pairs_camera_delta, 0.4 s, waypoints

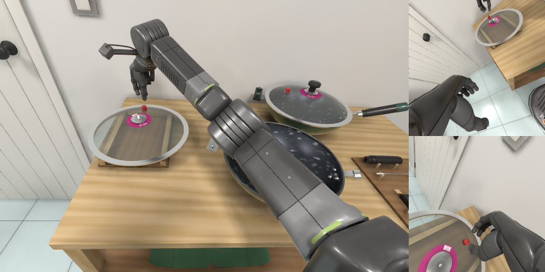R -206 -140 664, -6 77 64, -50 -58 64, 24, tips 15 27 125, 24 66 125, 6 66 125, -10 40 66, -21 39 60. L -404 110 229, -2 91 42, 18 42 -89, 67, tips 15 -6 124, 21 -88 126, 4 -87 125, -12 -88 122, -27 -87 110. Base. Head -30 33. Camera 460, 7 -77 -64

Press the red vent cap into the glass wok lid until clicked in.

R: position x=+0 y=-1 z=-1 rotation rx=+0.2 ry=-0.2 rz=+0.2 grip=+16 thumb thumb_x=+53 thumb_y=+53 thumb_z=-31 index index_x=+3 index_y=+66 index_z=-18 middle middle_x=+0 middle_y=+72 middle_z=-10 ring ring_x=-6 ring_y=+52 ring_z=+49 little little_x=-8 little_y=+25 little_z=+37 | L: position x=+0 y=+0 z=+0 rotation rx=+0.0 ry=+0.0 rz=-0.4 grip=-1 thumb thumb_x=+0 thumb_y=-1 thumb_z=+0 index index_x=+0 index_y=-1 index_z=+0 middle middle_x=+0 middle_y=+0 middle_z=+0 little little_x=-1 little_y=-4 little_z=-1 | base forward=+0 left=-1 turn_left=+0.0
